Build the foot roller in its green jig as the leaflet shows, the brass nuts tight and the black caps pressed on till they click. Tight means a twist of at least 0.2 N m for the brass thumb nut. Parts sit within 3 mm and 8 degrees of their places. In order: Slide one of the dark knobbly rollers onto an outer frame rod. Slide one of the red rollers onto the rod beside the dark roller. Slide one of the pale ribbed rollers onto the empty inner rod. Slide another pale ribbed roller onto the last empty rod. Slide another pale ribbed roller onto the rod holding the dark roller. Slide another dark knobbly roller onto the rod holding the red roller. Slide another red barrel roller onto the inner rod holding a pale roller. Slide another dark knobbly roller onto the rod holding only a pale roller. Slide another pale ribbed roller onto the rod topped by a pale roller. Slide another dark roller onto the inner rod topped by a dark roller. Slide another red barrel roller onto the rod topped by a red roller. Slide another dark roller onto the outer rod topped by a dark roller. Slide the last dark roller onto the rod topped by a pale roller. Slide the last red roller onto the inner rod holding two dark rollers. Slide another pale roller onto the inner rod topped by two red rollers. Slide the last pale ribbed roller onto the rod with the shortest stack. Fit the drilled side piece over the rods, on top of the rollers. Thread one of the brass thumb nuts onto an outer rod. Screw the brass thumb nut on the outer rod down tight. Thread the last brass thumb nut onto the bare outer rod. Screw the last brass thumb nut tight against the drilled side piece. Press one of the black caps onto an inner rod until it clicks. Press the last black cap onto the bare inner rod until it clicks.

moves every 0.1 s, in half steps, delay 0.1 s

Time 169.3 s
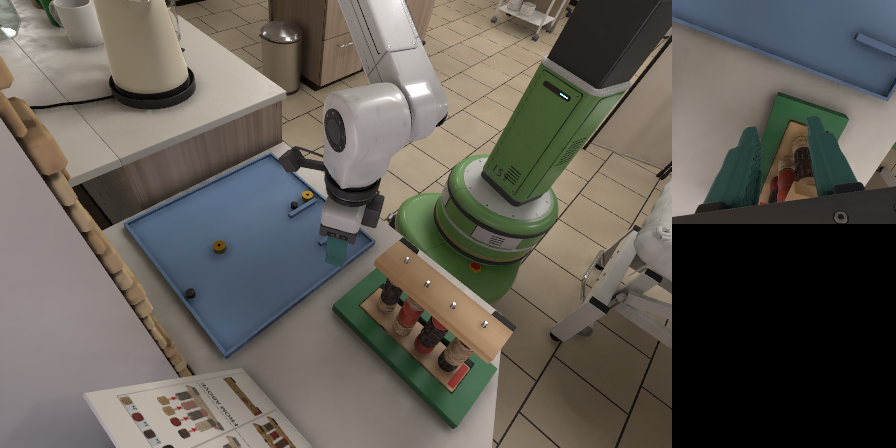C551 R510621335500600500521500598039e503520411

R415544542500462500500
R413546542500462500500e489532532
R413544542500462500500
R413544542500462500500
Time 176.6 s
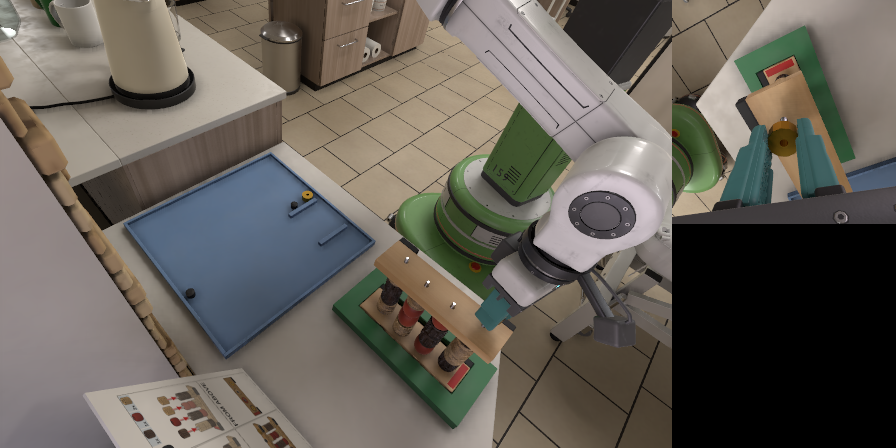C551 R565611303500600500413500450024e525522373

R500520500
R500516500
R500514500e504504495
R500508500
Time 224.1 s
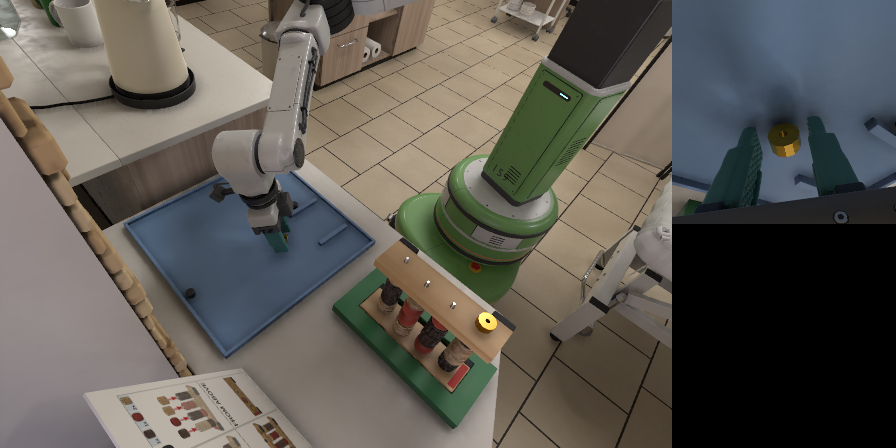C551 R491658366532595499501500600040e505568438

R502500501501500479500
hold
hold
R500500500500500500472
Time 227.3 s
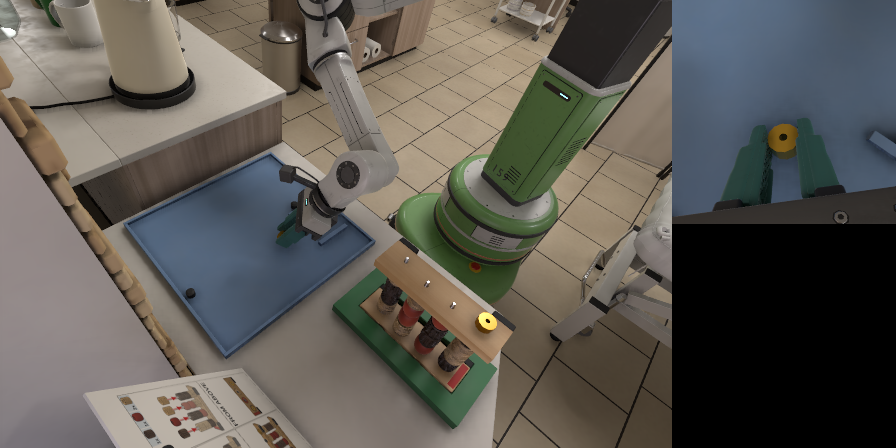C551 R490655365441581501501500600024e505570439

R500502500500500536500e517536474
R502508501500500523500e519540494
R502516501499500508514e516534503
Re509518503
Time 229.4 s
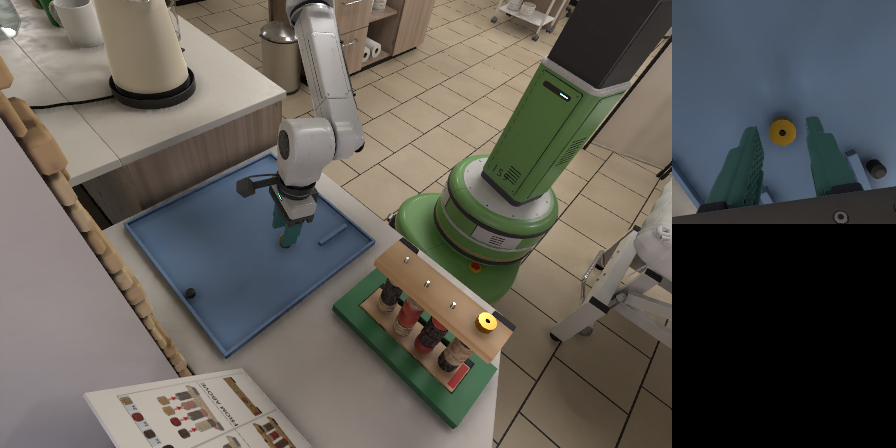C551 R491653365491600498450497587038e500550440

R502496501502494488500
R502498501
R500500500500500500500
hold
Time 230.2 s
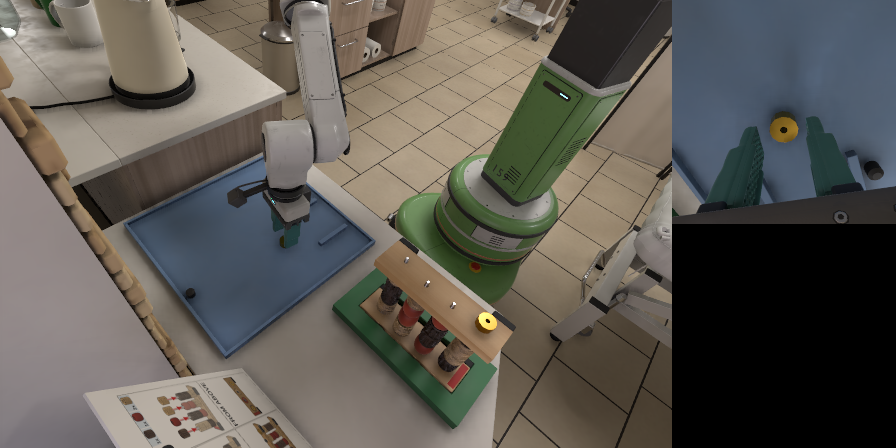C551 R492655365500600500445500584038e500549437

R502528501
hold
R500502500
hold
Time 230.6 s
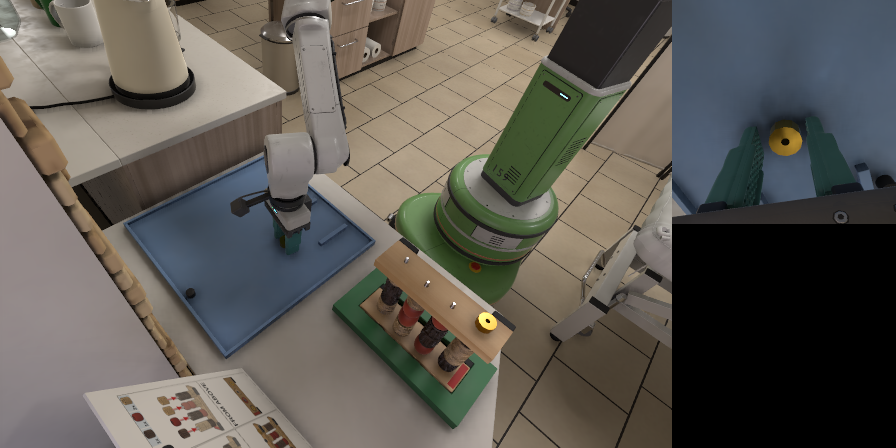C551 R492660365500600500445500584038e500553436

R500500500500500500474
hold
hold
hold
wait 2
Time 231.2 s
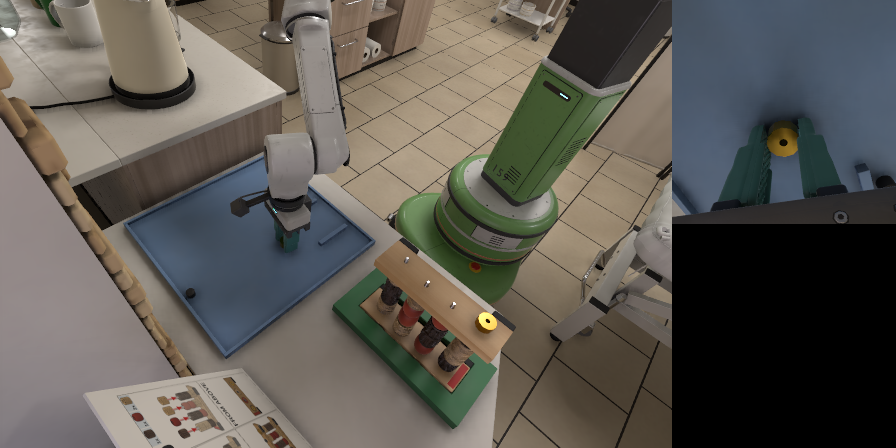C551 R492660365500600500445500584025e500553436

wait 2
R500474500500498500500
R500446500500494500500
R505422498500484500500e491440507
R514412490502472501500e492428499
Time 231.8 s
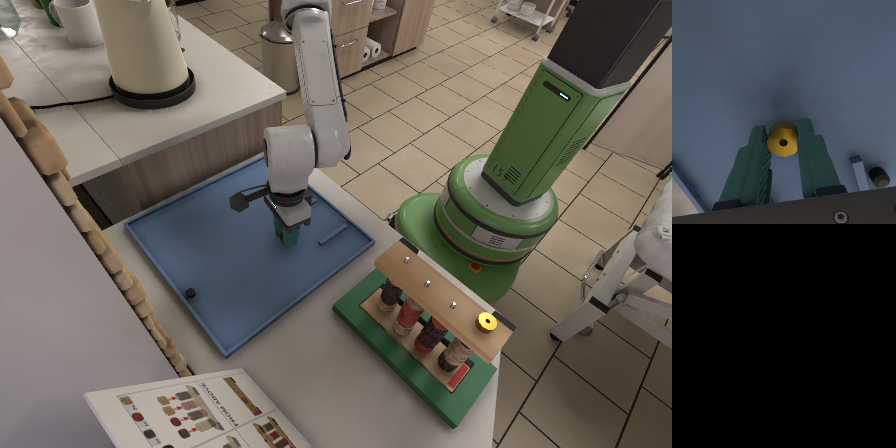C551 R492653365500600500443500582025e499546438

R526410481502458501500e494428492
R537418473501452498500e497436484
R546416465501450498500
R554414460501448498500
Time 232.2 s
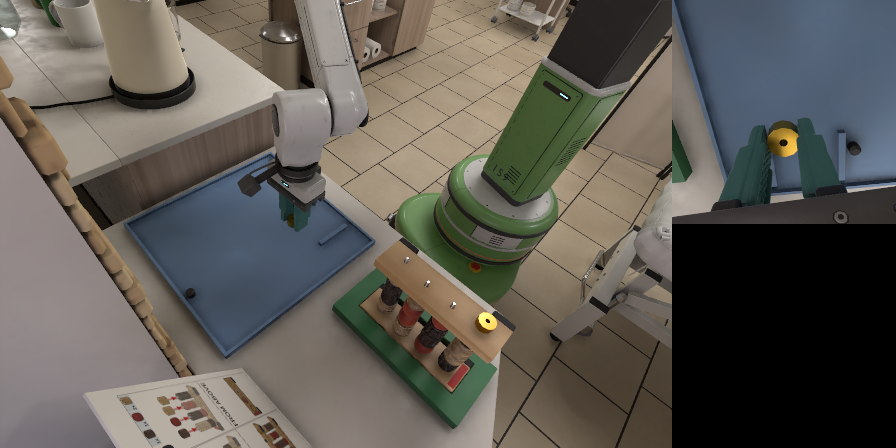C551 R497637362499600500424500564025e498535436

R560414457500446500500
R563418452500442500500
R569426448500440500500e511450451
R575436444501440498500e514456443
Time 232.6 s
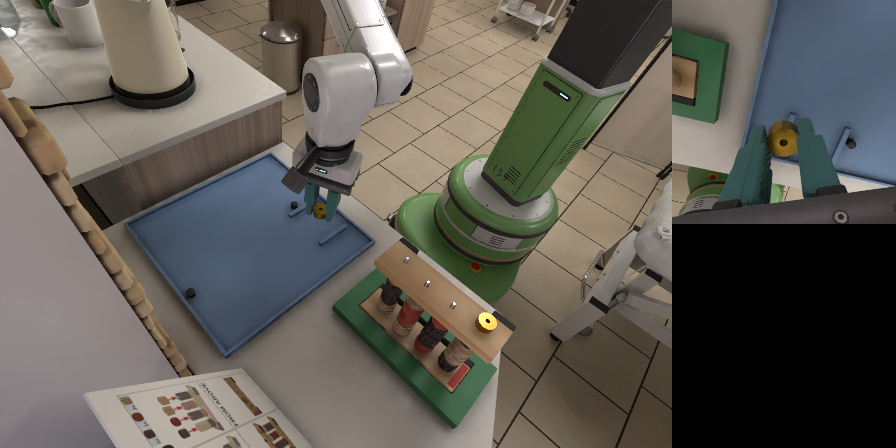C551 R509619353499600500404500529025e499523430

R580448441500444500500e516468436
R583458438500450500500
R586472437500452500500
R583482440500456500500
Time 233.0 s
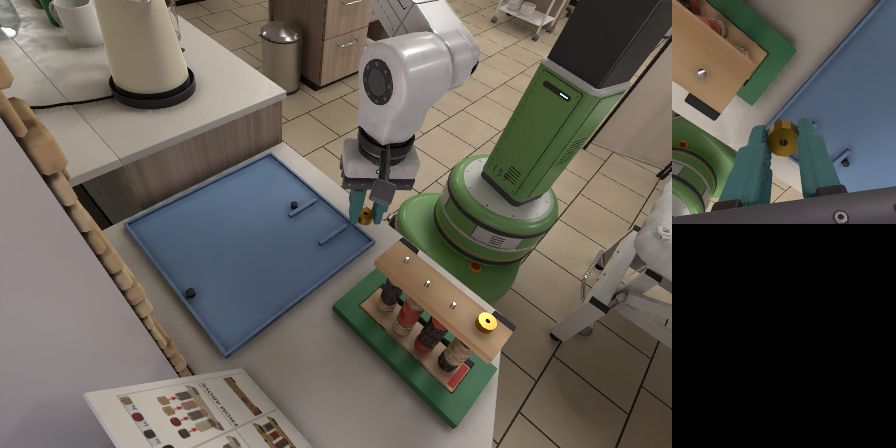C551 R526607340500600500401500488025e503516417

R568492452500464500500e521502435
R549496464501474498500e517500453
R524498481
R508500494500496500500
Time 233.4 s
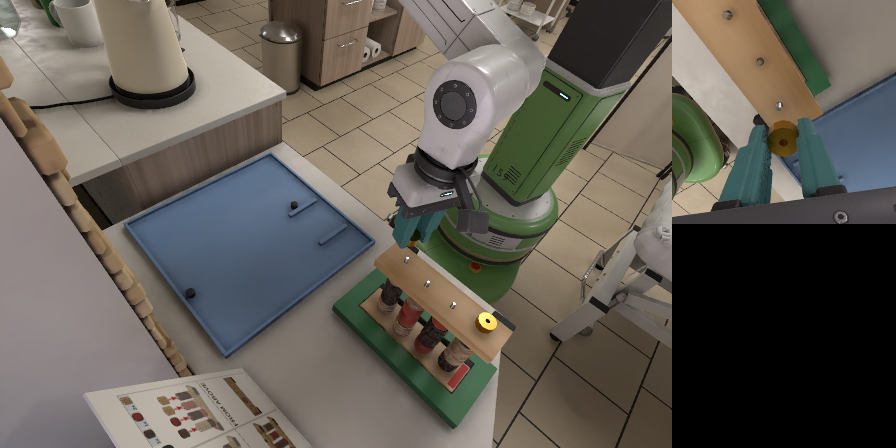C551 R541605329500600500408500461025e507517402

hold
hold
hold
R498516499
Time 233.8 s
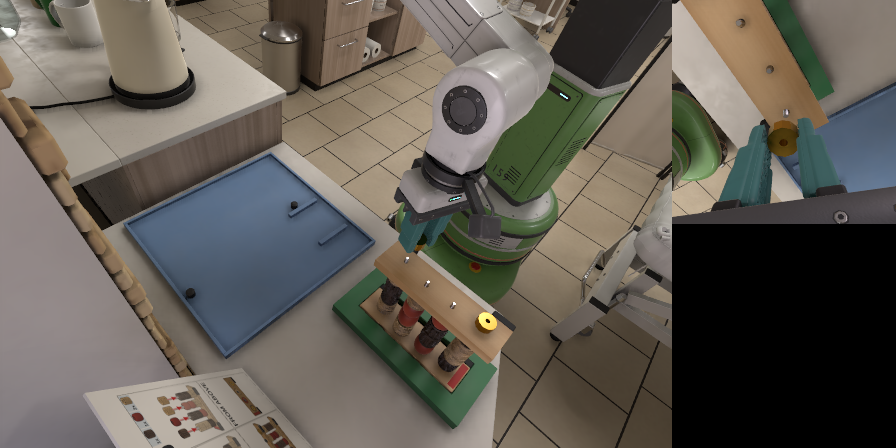C551 R541605329500600500408500460025e507517402

R498532499
R500536500
R500530500
R500524500
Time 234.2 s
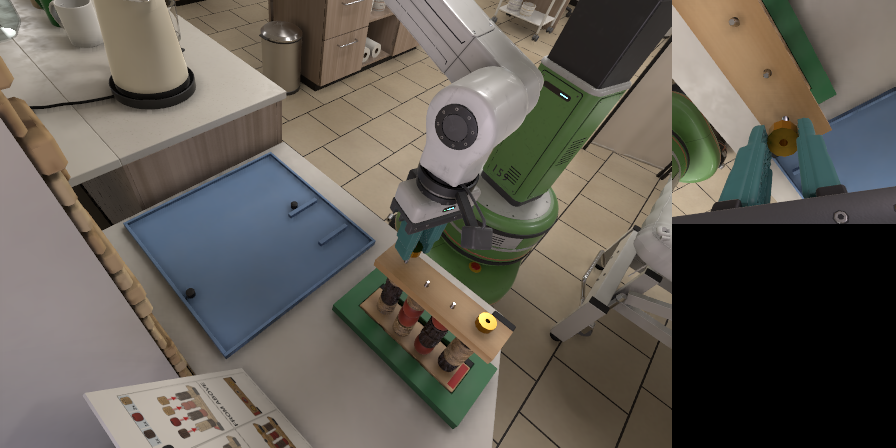C551 R541611329500600500408500460025e507521401

R497518501
R500514500
R500514500e501502496
R500510500
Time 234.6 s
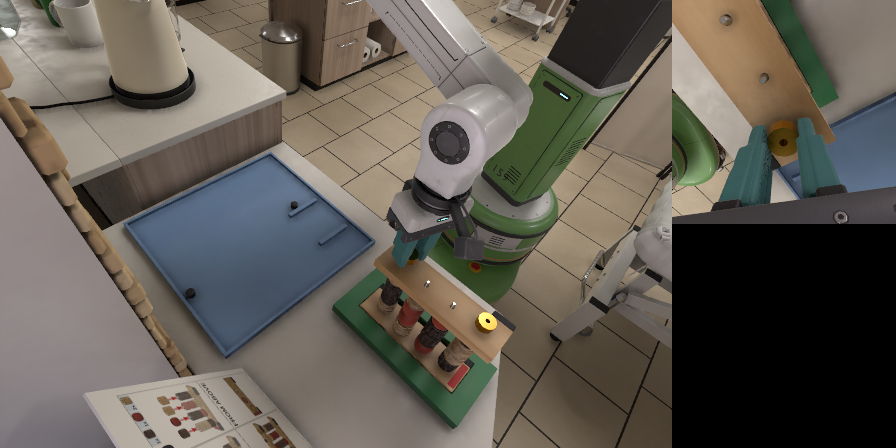C551 R541615329500600500408500460025e506524401

hold
hold
R502502501498544499500
R502502501498588499500e496510505
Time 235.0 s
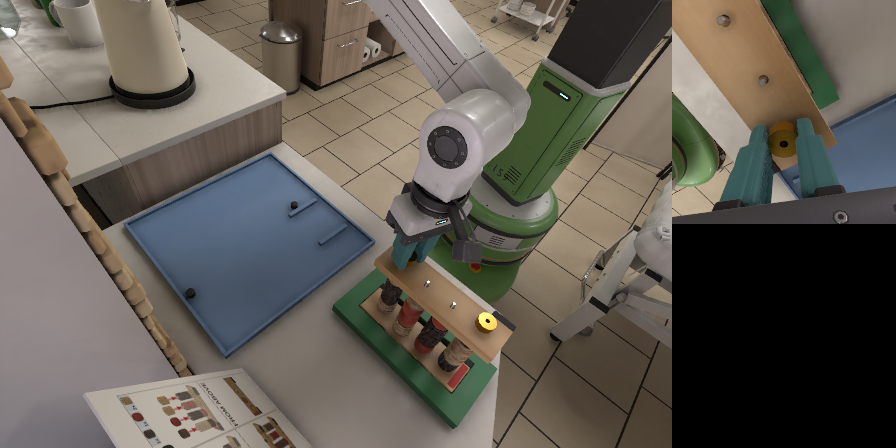C551 R541616329500600500407500463024e507524400

R500502500500606500500
R500502500500606500500e500504500
R500502500500606500500
R500502500500608500500e500504500
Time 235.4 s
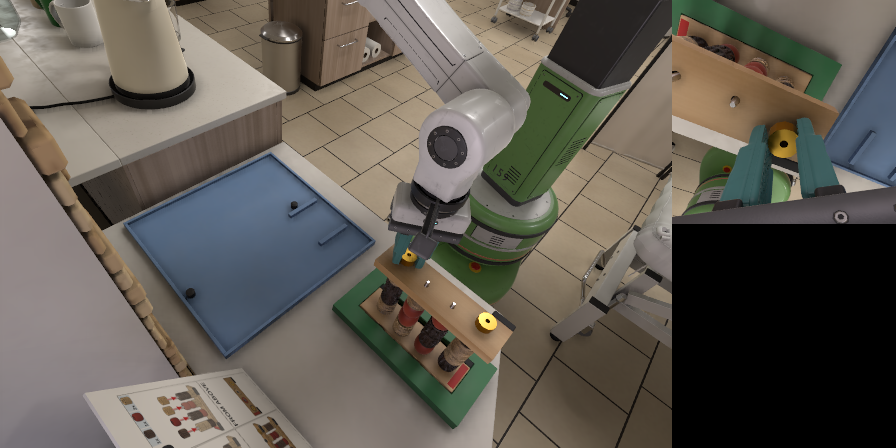C551 R541616329500600500404500528024e506525401

R500502500500608500500
R499502502500608500500
R499502502500608500500e500506500
R499502502500608500500
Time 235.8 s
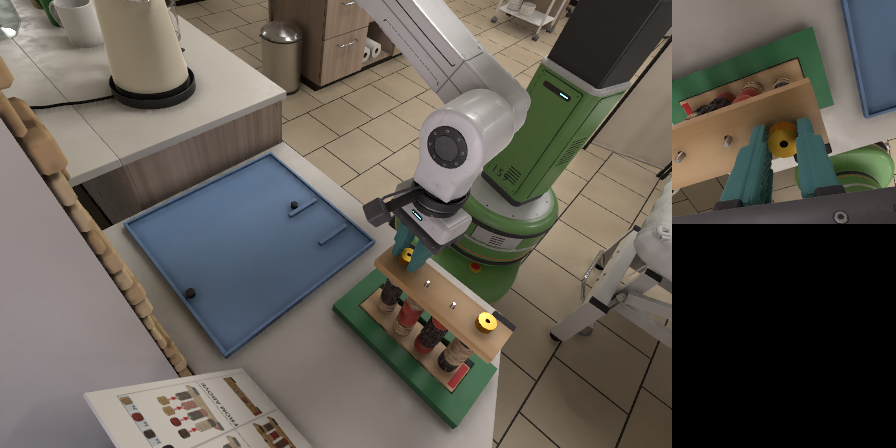C551 R541616329500600500460500592024e506527401

R500500500500608500500
R500500500500608500500e497510503
R499500502500608500500e500502500
R499500502500606500500
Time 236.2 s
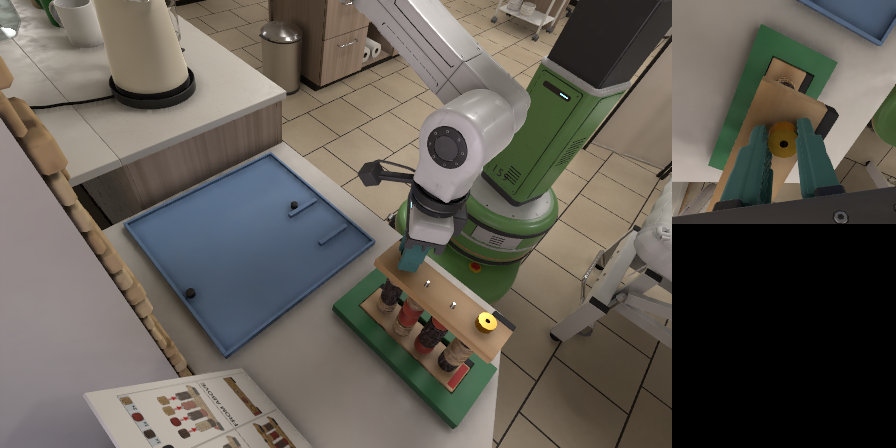C551 R541616329500600500528500596024e506528402

R499500502500606500500
R499500502500608500500e500506500
R501500503500608500500
R501500503500606500500
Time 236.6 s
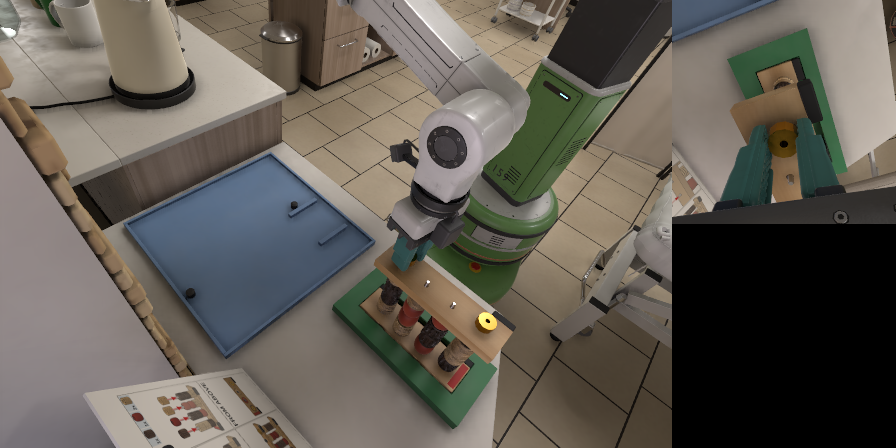C551 R541616329500600500592500540024e505530402

R499500502500606500500e500508500
R499500502501608498500
R499500502500608500500
R501500503500606500500e497510501
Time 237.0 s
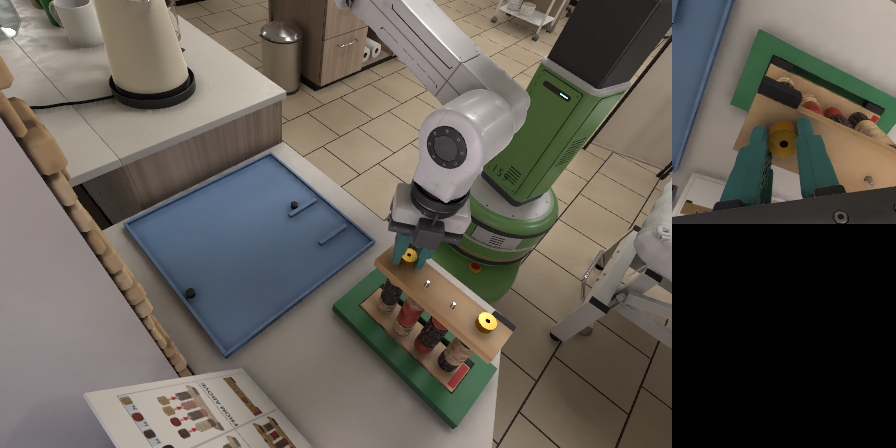C551 R541616329500600500596500473024e505531403

R502500501500606500500
R500500500500608500500e497508503
R500498500501608498500
R499498502500606500500e498508506
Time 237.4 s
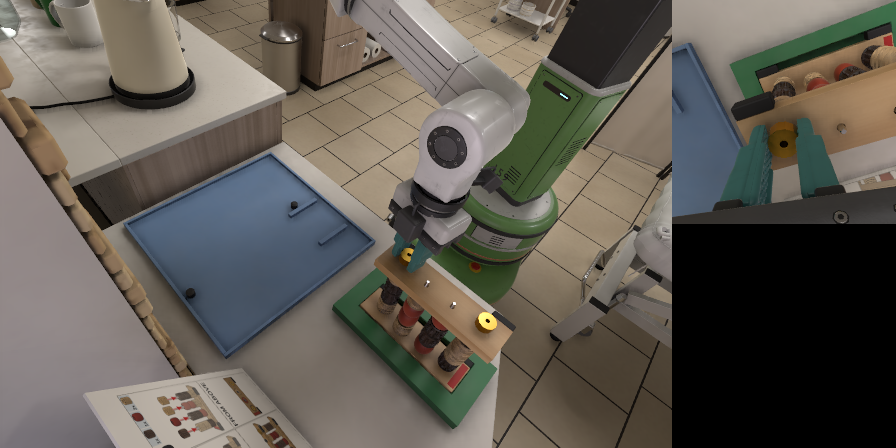C551 R541616329500600500540500408024e505535403

R502498501500606500500
R500498500500604500500e499508502
R500498500500586500500
R500498500500562500510
